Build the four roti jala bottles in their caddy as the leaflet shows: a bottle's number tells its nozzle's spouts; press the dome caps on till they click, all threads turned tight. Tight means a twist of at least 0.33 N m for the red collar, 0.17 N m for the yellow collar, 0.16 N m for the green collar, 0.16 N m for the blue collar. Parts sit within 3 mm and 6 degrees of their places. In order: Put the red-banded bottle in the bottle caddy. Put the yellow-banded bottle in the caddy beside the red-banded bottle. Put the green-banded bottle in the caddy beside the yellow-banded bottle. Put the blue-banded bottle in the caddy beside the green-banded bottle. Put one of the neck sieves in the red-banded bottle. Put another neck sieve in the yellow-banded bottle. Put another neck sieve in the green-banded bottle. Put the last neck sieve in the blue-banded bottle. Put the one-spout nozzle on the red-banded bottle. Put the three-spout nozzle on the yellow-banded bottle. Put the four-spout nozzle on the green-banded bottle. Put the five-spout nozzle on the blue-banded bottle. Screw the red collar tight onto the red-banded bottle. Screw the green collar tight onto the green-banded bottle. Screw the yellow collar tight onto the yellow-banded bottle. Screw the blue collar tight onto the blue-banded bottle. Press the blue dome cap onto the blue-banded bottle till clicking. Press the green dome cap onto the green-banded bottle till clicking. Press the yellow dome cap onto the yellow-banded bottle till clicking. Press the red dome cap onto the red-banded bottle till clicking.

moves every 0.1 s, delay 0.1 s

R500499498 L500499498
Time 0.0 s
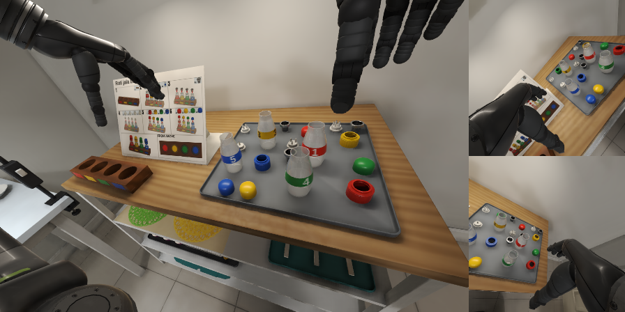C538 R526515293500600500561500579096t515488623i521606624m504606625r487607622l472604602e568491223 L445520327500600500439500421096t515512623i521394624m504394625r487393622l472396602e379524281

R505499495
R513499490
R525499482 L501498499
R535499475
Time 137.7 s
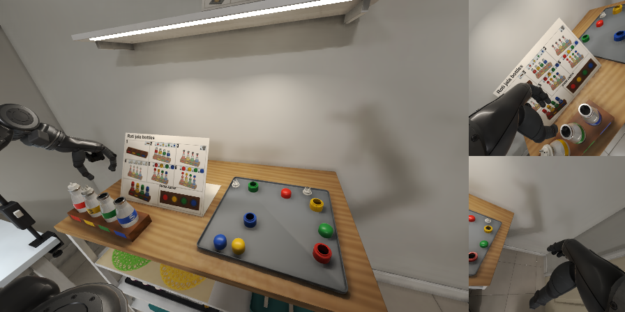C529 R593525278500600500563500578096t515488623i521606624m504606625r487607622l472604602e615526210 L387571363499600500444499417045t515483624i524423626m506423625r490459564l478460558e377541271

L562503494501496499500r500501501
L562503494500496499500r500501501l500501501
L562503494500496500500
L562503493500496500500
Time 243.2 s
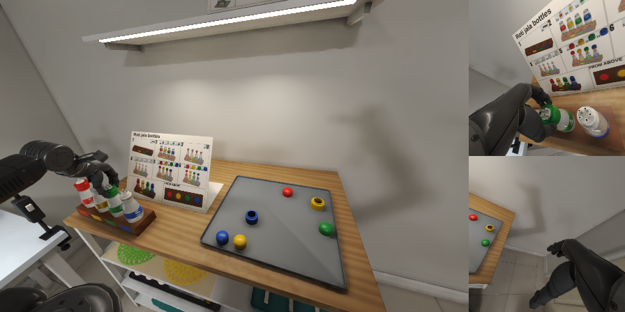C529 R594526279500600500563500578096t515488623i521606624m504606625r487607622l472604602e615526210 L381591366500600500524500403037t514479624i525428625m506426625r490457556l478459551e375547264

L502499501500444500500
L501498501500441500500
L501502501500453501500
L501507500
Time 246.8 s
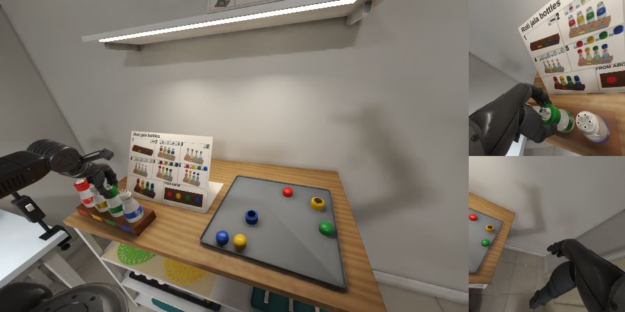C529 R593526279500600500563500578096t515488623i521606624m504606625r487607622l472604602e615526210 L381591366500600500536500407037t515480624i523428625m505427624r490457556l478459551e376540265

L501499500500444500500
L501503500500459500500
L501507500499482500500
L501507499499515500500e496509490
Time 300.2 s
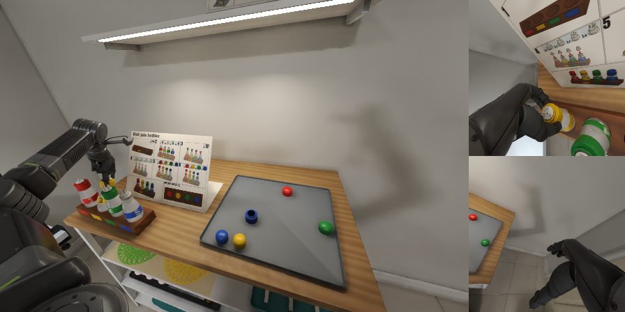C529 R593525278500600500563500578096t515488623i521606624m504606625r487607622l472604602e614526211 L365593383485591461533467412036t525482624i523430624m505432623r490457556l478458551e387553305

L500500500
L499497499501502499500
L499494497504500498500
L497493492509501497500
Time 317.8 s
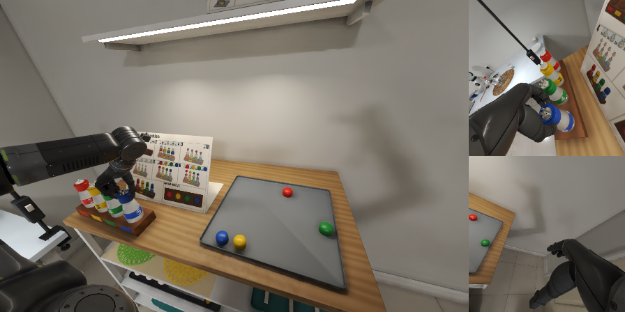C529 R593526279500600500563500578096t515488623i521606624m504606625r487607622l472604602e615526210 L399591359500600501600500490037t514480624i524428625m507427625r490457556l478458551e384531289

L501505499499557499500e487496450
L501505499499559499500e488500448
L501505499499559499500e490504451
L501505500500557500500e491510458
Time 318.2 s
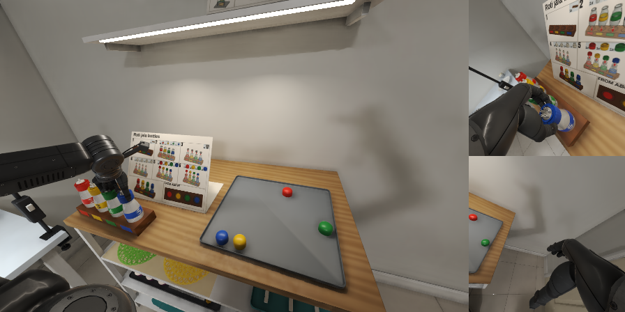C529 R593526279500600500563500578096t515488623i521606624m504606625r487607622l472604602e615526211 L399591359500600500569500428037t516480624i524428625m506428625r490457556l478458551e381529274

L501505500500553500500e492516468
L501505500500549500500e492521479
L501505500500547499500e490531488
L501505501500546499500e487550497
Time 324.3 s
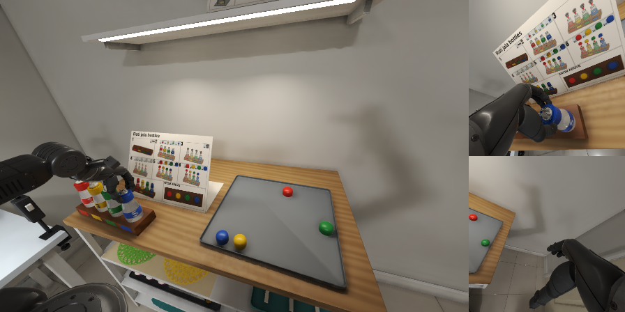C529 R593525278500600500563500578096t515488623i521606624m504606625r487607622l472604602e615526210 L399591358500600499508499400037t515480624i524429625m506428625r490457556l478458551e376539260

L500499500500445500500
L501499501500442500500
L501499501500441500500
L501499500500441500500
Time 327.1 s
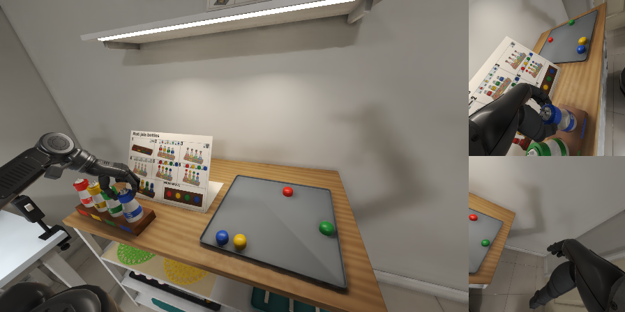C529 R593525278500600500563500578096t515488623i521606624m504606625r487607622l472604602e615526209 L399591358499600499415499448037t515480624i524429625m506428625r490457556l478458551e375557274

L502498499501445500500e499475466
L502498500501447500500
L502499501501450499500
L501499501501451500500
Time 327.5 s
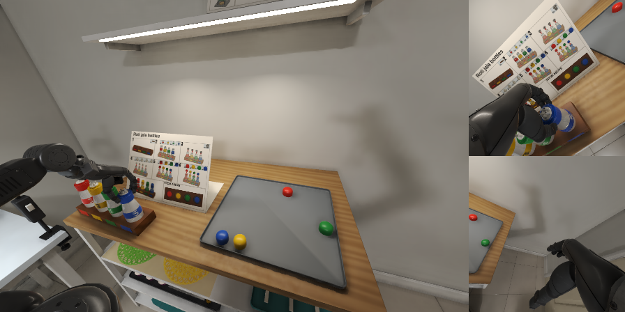C529 R593525278500600500563500578096t515488623i521606624m504606625r487607622l472604602e615526210 L399591359499600499470499405037t515480624i524429625m506428625r490457556l478458551e375548261

L501498500501452500500
L501498500500451500500
L501498500500448500500
L501499501500445500500
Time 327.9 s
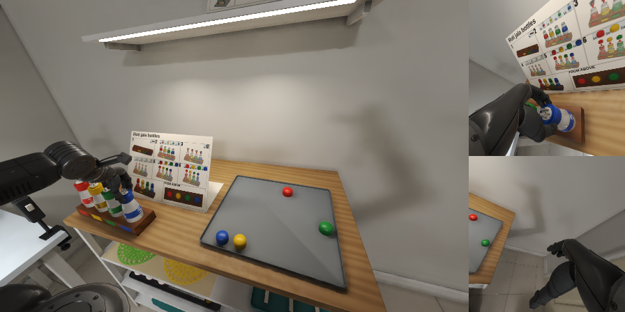C529 R593526279500600500563500578096t515488623i521606624m504606625r487607622l472604602e615526210 L399591358500600499533499405037t515480624i524429625m506428625r490457556l478458551e378535262

L502499501501442500500
L501499501501441500500e510505553
L501499500500440500500
L501502499499451500500e514503545
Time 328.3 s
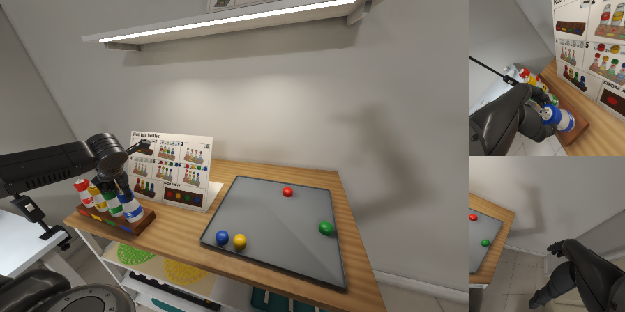C529 R593526279500600500563500578096t515488623i521606624m504606625r487607622l472604602e615526210 L399591359501600501588500452037t515480624i524429625m506428625r490457556l478458551e381532278

L502506498499470500500
L501507498499499500500e505489503
L502505499499528499500e496489478
L501505499499549499500e490490459
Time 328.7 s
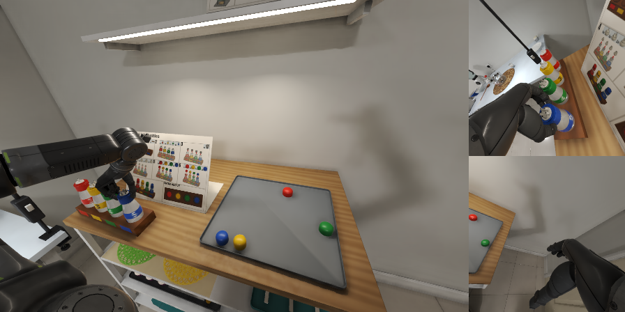C529 R593526279500600500563500578096t515488623i521606624m504606625r487607622l472604602e615526210 L399592359500600501600500492037t514480624i524429625m506428625r490457556l478458551e384532289

L501505499499558499500e487496449
L501505499499559500500
L501505499499559500500
L502505499499556499500
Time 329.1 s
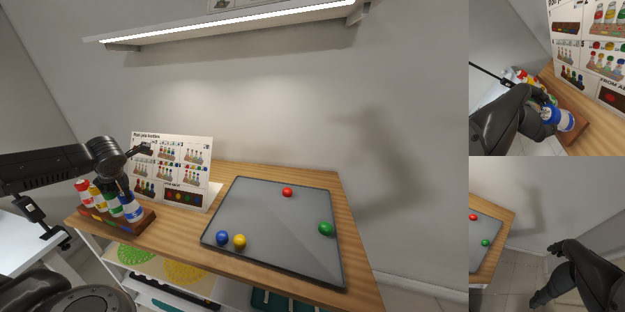C529 R593526279500600500563500578096t515488623i521606624m504606625r487607622l472604602e615526211 L399592359500600500573500432037t515480624i524429625m506428625r490457556l478458551e381529273

L501505500500551499500e492516470
L501505500500547499500e492522480
L500505500500545500500e490533488
L501505500500544500500e488546497
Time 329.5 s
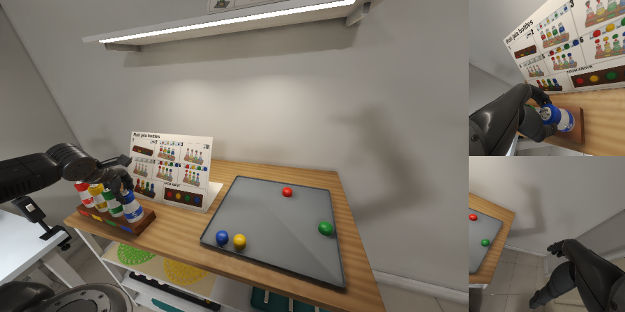C529 R593526279500600500563500578096t515488623i521606624m504606625r487607622l472604602e615526211 L399592359500600500514500401037t515480624i524429625m506428625r490457556l478458551e378533261

L501505500500545499500e489550506
L501505500499549499500e493545517
L501505500499554500500
L502505501499558500500
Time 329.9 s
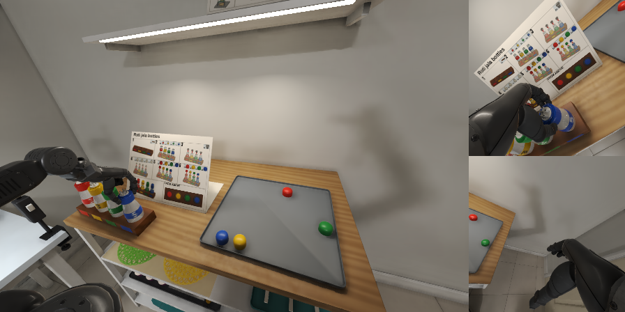C529 R593526279500600500563500578096t515488623i521606624m504606625r487607622l472604602e615526211 L399592359500600500458500409037t515480624i524429625m506428625r490457556l478458551e374549262

L501505501500558500500
L501504501500543499500
hold
L501504500500507500500
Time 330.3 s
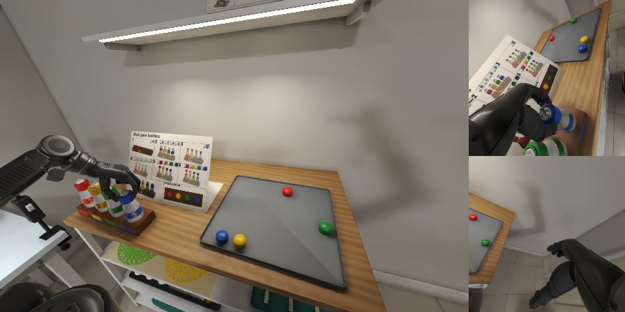C529 R593526279500600500563500578096t515488623i521606624m504606625r487607622l472604602e615526210 L399592359500600500410500457037t515480624i524429625m506428625r490457556l478458551e375556276

hold
hold
hold
L501500501
L501496501499497500500
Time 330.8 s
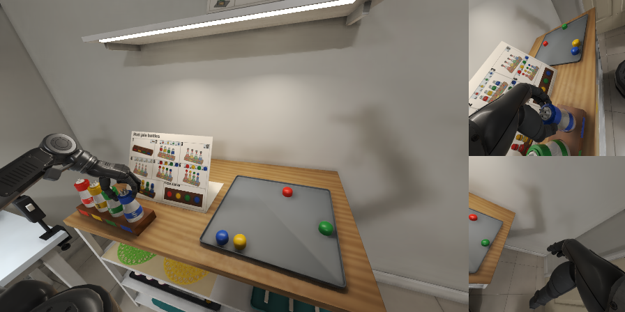C529 R593526279500600500563500578096t515488623i521606624m504606625r487607622l472604602e615526210 L399592359500600500408500462037t515480624i524429625m506428625r490457556l478458551e376556278

L501496501500480500500
L501497500500461500500
L501497498501448500500
L502497498501445500500e498477462
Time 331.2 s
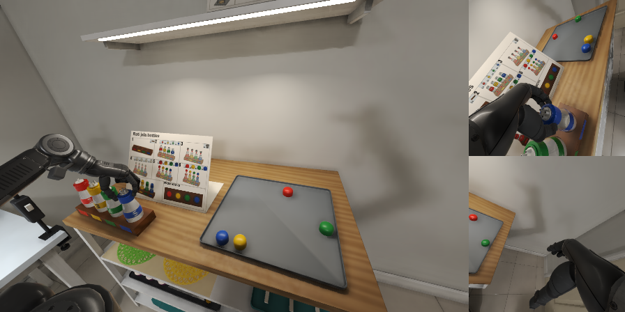C529 R593525278500600500563500578096t515488623i521606624m504606625r487607622l472604602e615526209 L399592358499600499419499441037t515480624i524429625m506428625r490457556l478458551e375555271

L502497499501447500500
L502498501501451500500
L501499501501453500500
L502499500501454500500e507472500
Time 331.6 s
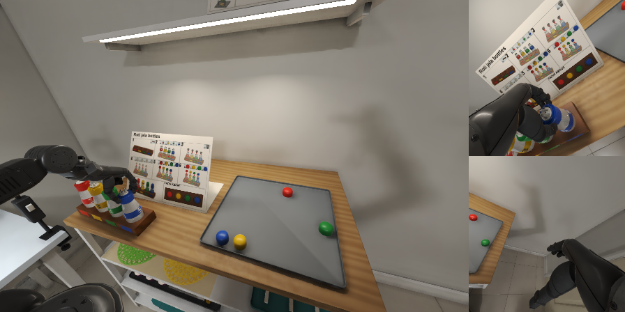C529 R594526279500600500563500578096t515488623i521606624m504606625r487607622l472604602e615526210 L399591359499600499475499403037t515480624i524429625m506428625r490457556l478458551e375544261

L502499500501453499500
L501498500501450499500e505487520
L500498501500447500500
L501499501500445500500
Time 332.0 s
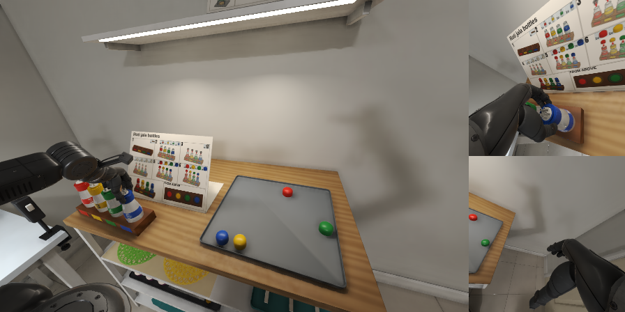C529 R593526279500600500563500578096t515488623i521606624m504606625r487607622l472604602e615526210 L399591358501600500536499407037t515480624i524429625m506428625r490457556l478458551e378534263

L501499501500444500500
L501499500500444500500
L501500499499448501500
L502505499499466500500
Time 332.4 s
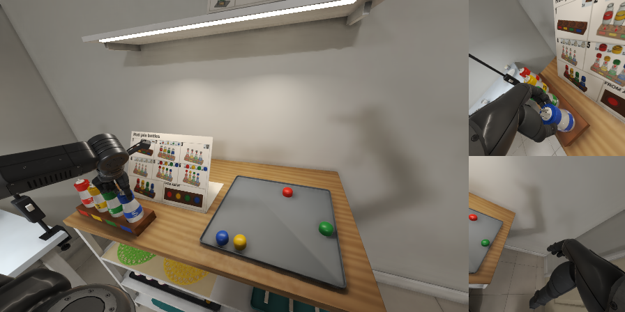C529 R593526279500600500563500578096t515488623i521606624m504606625r487607622l472604602e615526210 L399591359501600501588500453037t515480624i524429625m506428625r490457556l478458551e381532279

L501508499499485500500
L501508499
L501510498499504500500
L501510500499522499500e495498483
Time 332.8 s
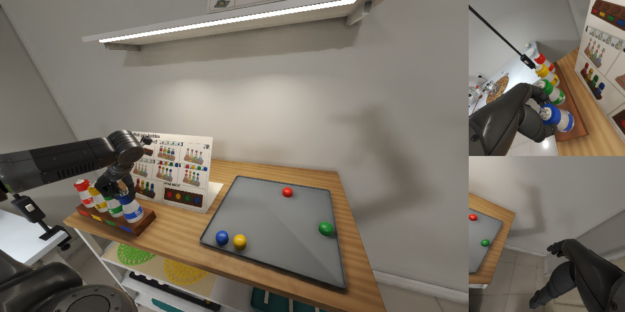C529 R593526279500600500563500578096t515488623i521606624m504606625r487607622l472604602e615526210 L399592359500600501598500481037t514480624i524429625m506428625r490457556l478458551e382534287

L502509500498541499500e491494465
L501509500498553499500m500517494e489498454
L501509499498557500500e489505452
L501509499499557500500e490511454
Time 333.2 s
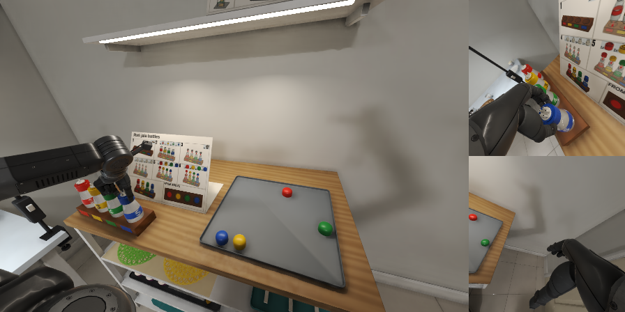C529 R593526279500600500563500578096t515488623i521606624m504606625r487607622l472604602e615527211 L398593359500600501582500443037t515480624i524429625m506428625r490457556l478458551e380532277

L502509500499555500500
L501509500499551499500
L501509500499548499500e494518482
L501509500499546499500e493527491
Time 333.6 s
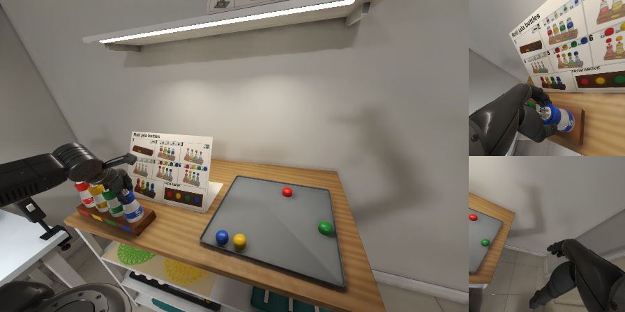C529 R593526279500600500563500578096t515488623i521606624m504606625r487607622l472604602e615526211 L399593359500600500525500403037t515480624i524429625m506428625r490457556l478458551e377535263

L501509500499546500500e492534500
L501509501499546500500e493537509
L500509501499549500500
L500509501499554499500
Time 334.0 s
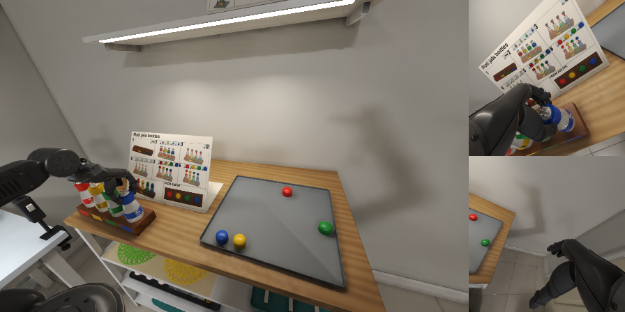C529 R593526279500600500563500578096t515488623i521606624m504606625r487607622l472604602e615526211 L399593359499600500467500405037t515481624i524429625m506428625r490457556l478458551e375546262

L501509501499557499500
L501509500499555500500
L501509500500538500500
hold
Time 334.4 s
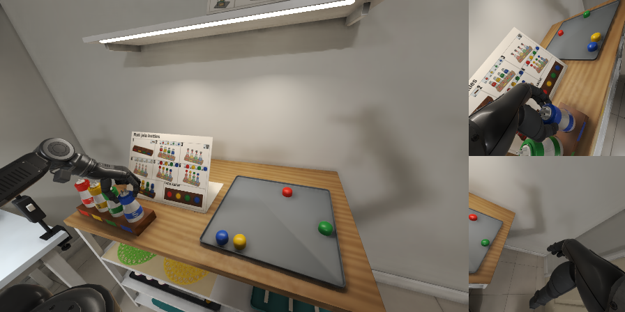C529 R593526279500600500563500578096t515488623i521606624m504606625r487607622l472604602e615526211 L399593359500600500415500448037t517481624i524429625m506429624r490457556l478458551e375555274

hold
L500508500499502500500
hold
hold
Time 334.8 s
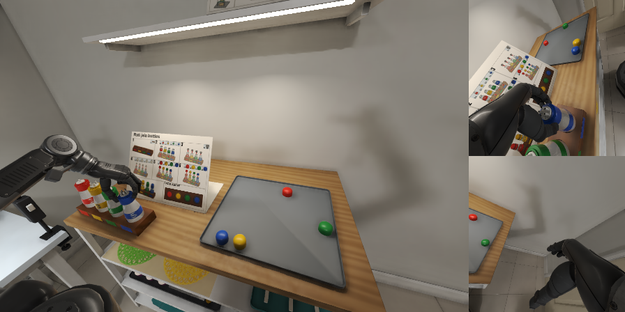C529 R593526279500600500563500578096t515488623i521606624m504606625r487607622l472604602e615526211 L399593359500600500408500461037t518481624i524429625m506429624r490457556l478458551e375556278

hold
L500502501
L500496501500497500500
L500496501500478500500
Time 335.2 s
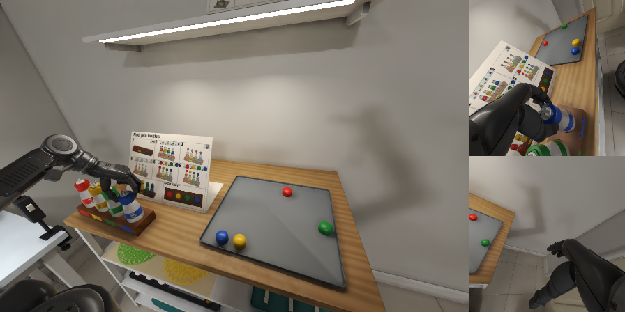C529 R593526279500600500563500578096t515488623i521606624m504606625r487607622l472604602e615526211 L399593359500600500408500461037t518481624i524429625m506429624r490457556l478458551e376556278

L501497500500457500500
L502497498501444500500
L502497498501445500500e499475462
L505497498503460502500t503466489
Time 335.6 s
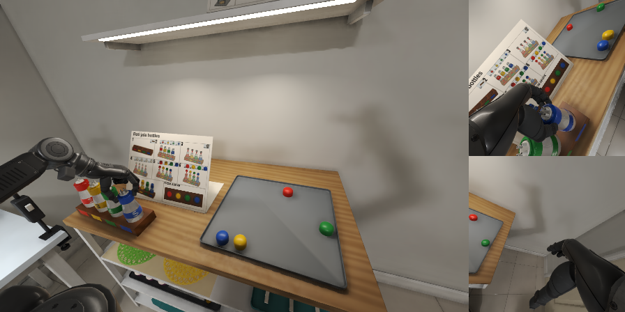C529 R593525278500600500563500578096t515488623i521606624m504606625r487607622l472604602e615526210 L399592358499600498434498425037t516481624i524429625m506429625r490457556l478458551e375552267

L510497498504480506500
L515498496505494511500
L517498494506499515500
L519500493507500517500
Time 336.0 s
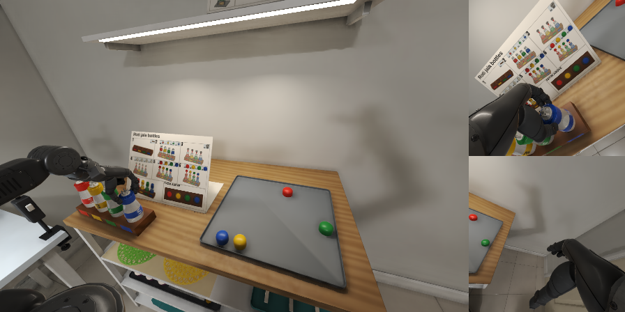C529 R593526279500600500563500578096t515488623i521606624m504606625r487607622l472604602e615526210 L401591358492600502465499406037t517481624i524429625m506429625r490457556l478458551e376543260

L519501492507500518500
L519504493507500517500
L517507494506500516500
L512508496505500512500
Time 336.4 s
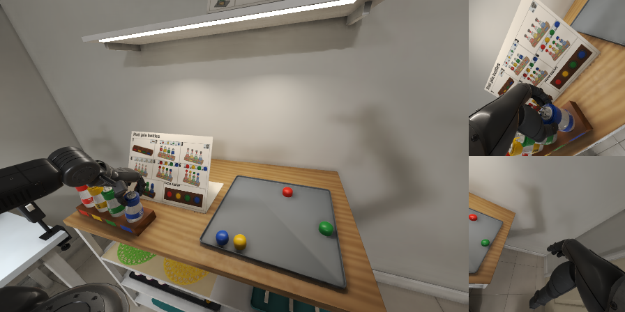C529 R593526279500600500563500578096t515488623i521606624m504606625r487607622l472604602e615526210 L407592356470595511465499406037t517481624i524429625m506429625r490457556l478458551e377536259

L506507498502501506500
L502506499497509503500t505466489
L501505499490520503500e502494502
L500505499486529504500e502494505
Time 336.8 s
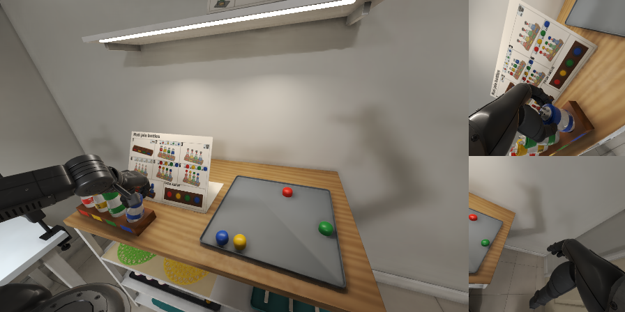C529 R593526279500600500563500578096t515488623i521606624m504606625r487607622l472604602e615526210 L409593355460590515462499407037t516480624i524429625m506428625r490457556l478458551e378535261

L501505500485532505500e501500509
L500503500489525504500e500503509
L500500501
L499498501497505499500
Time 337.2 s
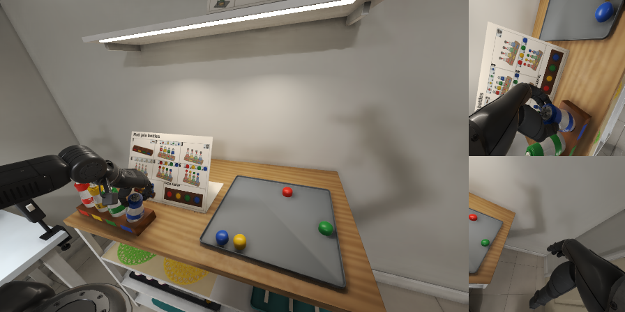C529 R593526279500600500563500578096t515488623i521606624m504606625r487607622l472604602e615526210 L409593355459590515433482428037t519481624i524429625m506429625r490457556l478458551e378533263

L499496501498501497500
L495495502497501493500t498466490
L490494504495500489500
L485494506493500484500
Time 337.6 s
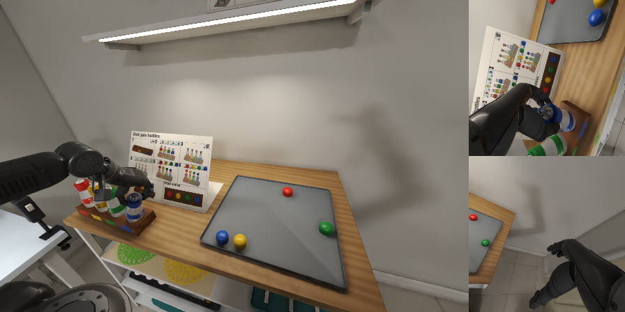C529 R593526279500600500563500578096t515488623i521606624m504606625r487607622l472604602e615526210 L409592355463592514430482431037t520481624i524429625m506430625r490457556l478458551e378534263

L483495507493500482500
L483497507493500481500
L483498506493500482500
L486500505494500486500
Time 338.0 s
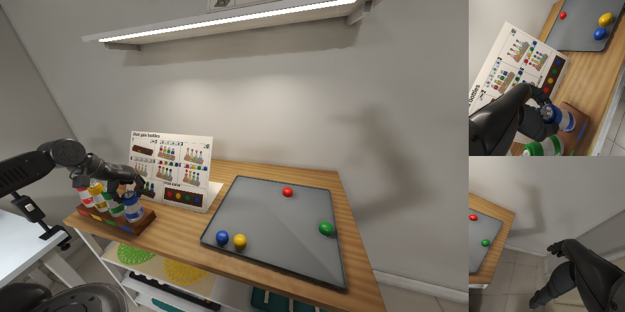C529 R593525279500600500563500578096t515488623i521606624m504606625r487607622l472604602e615526210 L403591357485599505427492432037t519481625i524429625m506429625r490457556l478458551e376542265

L490501504497500491500
L495502502498500495500
hold
L501500500
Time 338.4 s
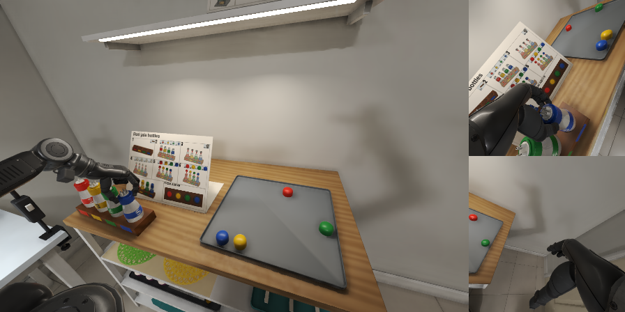C529 R593526278500600500563500578096t515488623i521606624m504606625r487607622l472604602e615526210 L399592358500600500426500433037t518481625i524429625m506429625r490457556l478458551e375546268

hold
hold
L501498500
L501497500500496500500
L501497500500479501500
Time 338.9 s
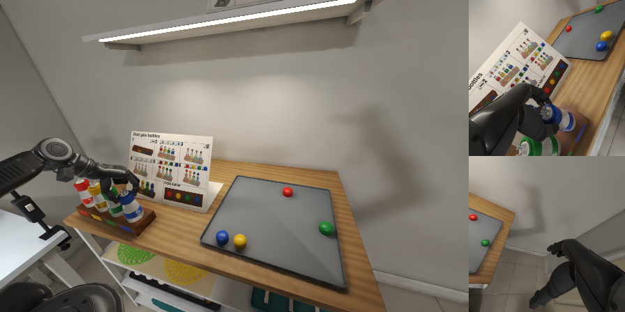C529 R593526279500600500563500578096t515488623i521606624m504606625r487607622l472604602e615526210 L399592359500600499426500433037t518481625i524429625m506429625r490457556l478458551e375547268

L501497499500461501500
L505497497502464503500
L511496495505481506500
L515498495506495512500
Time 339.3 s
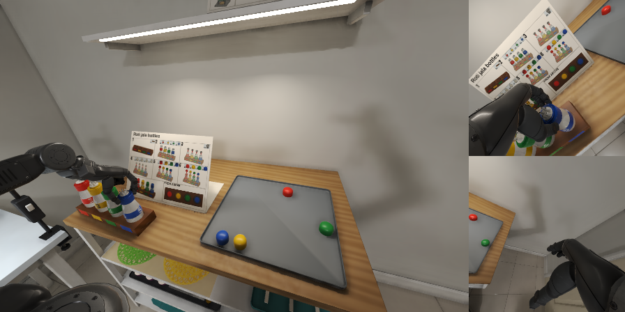C529 R594526278500600500563500578096t515488623i521606624m504606625r487607622l472604602e615526210 L400591358498600500458499409037t518481625i524429625m506429625r490457556l478458551e377538262

L517499494506499516500
L518500493507500518500
L520501492507501518500e513470500
L519505492507501518500e507485504
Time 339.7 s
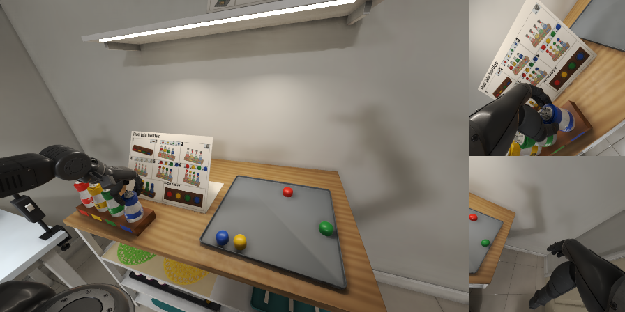C529 R593526279500600500563500578096t515488623i521606624m504606625r487607622l472604602e615526210 L405591356477597508460498408037t518481625i524429625m506429625r490457556l478458551e381526259

L517508494506500516500e502497508
L511509497505500511500e499502508
L507508499502501505500
L504508499496510503500
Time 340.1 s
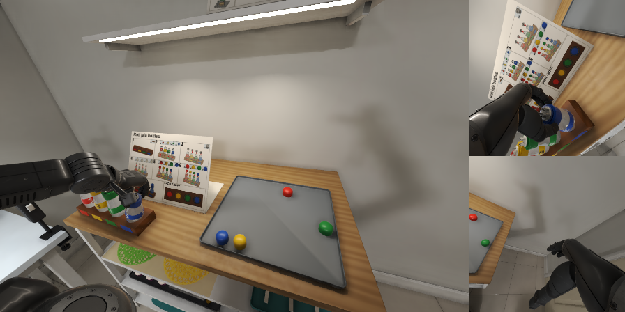C529 R593526279500600500563500578096t515488623i521606624m504606625r487607622l472604602e615526210 L409593355459590515460498408037t517481625i523429625m505429625r490457556l478458551e383523261

L503508499489521504500e506491506
L502506499485530505500e504496508
L502506500484532505500t499466489m501514495e496509510
L502504499488525503500t494465489m501512496e494512509
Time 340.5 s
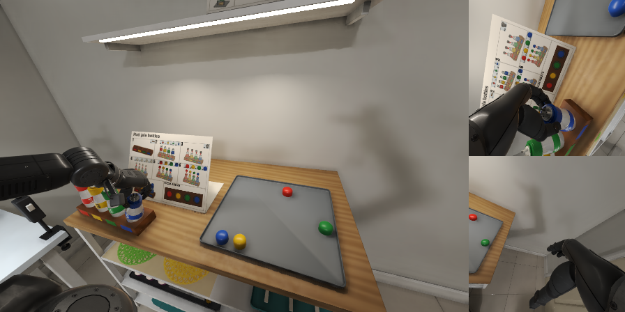C529 R593526279500600500563500578096t515488623i521606624m504606625r487607622l472604602e615526210 L409593355458589515439485422036t524481625i523429625m505432624r490457556l478458551e384520263

L502502499t489465489
L501499498497505499500t486466489
L499497499497503497500t485466489
L495496501496502493500t484466489
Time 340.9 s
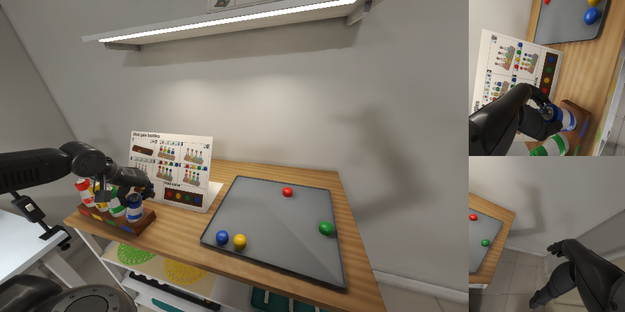C529 R593526279500600500563500578096t515488623i521606624m504606625r487607622l472604602e615526210 L409593355459590515428479434036t520481624i523429625m505430625r490457556l478458551e383522265

L489494505494501488500t496467489m501516494
L484494506493501483500t504468490i498516496m500519493
L483495507492501481500t509468491
L482497507493500481500t510468491
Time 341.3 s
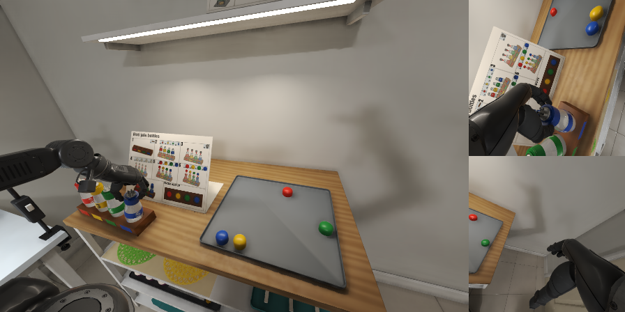C529 R593526279500600500563500578096t515488623i521606624m504606625r487607622l472604602e615526210 L405592356476597509424486437036t509480624i525430625m507427626r490457556l478458551e380529264

L483499507493500483500
L486501506495500486500
L490501504496500490500t506467490
L495501502
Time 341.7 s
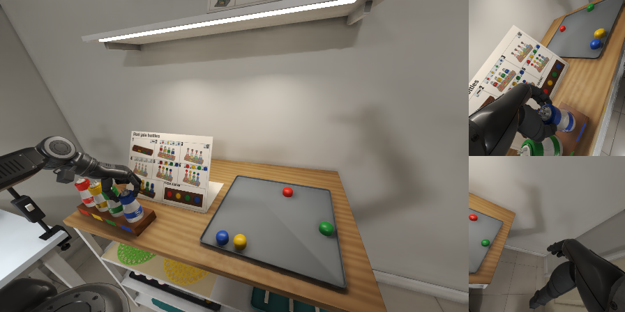C529 R593526278500600500563500578096t515488623i521606624m504606625r487607622l472604602e615526210 L400592358497600501422499437037t514481624i525429625m506428625r490457556l478458551e377539268

hold
hold
hold
hold
L501499500t502479496i498510498m500510497
